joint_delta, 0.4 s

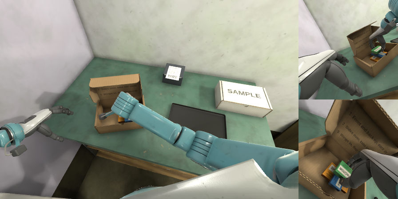R joints 30 -1 -47 90 -13 -85 53, 486 -9 73, 3 -1 -100, 99 -12 3, 40, tips 15 20 124, 21 74 125, 4 75 125. L joints 2 35 0 115 61 -60 -2, 435 236 135, 8 -42 -91, -92 31 -22, 90, tips 15 6 124, 21 -100 126, 4 -99 126. Torso joints 405. Base. Head -15 52. Camera 111 -19 615, 60 -16 -79, -26 -97 0

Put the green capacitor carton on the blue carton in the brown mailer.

R497497506457510534502485t501511498i500493499m500496499 L500500500500501500500500t500500500i500500500m500500500 B500500500
